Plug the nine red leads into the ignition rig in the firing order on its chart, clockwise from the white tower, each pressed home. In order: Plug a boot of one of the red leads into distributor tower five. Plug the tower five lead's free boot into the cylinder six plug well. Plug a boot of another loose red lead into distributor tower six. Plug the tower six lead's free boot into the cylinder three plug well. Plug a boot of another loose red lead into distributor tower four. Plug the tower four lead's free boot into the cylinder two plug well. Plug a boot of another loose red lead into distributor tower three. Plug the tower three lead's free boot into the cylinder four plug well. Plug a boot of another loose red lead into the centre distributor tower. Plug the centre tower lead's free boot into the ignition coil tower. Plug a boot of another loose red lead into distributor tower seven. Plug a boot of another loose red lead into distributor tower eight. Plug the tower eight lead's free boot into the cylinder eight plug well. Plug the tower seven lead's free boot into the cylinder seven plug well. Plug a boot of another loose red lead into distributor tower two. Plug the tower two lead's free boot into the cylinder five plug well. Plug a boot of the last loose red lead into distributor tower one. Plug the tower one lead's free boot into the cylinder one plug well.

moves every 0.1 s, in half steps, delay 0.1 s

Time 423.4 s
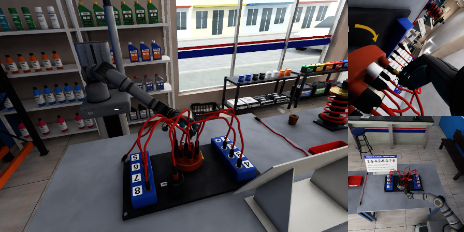C529 R513600388515510402599500515010t513527604i518549605m504550605e417550450

hold
hold
hold
R498512498495500493500
R498524496489500489500
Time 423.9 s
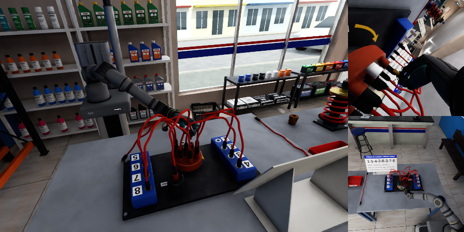C529 R514600388515510402599500515010t513527604i518549605m504550605e417550450

R498530498
R498524500494500495500t502521491
hold
R498506500498500498500
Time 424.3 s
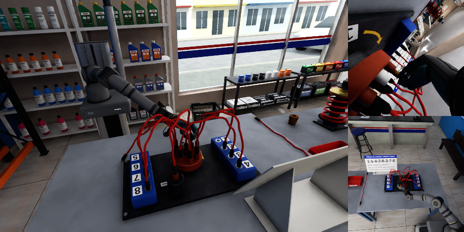C529 R514605388515505401599496515010t513527604i518549605m504550605e419556450

hold
hold
hold
R498502498
